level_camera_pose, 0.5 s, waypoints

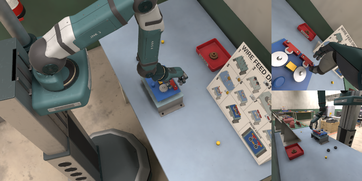R 37 1154 691, 6 100 -6, 92 -3 38, 33, tips 15 22 125, 24 70 126, 6 70 125. Base. Camera 2138, -10 86 50, 99 12 0
R509789423506600494592497538033t500500500i500500500m500500500 B500500500

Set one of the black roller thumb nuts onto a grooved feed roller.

R495782442505600497584498555044t500495500i500507500m500506500
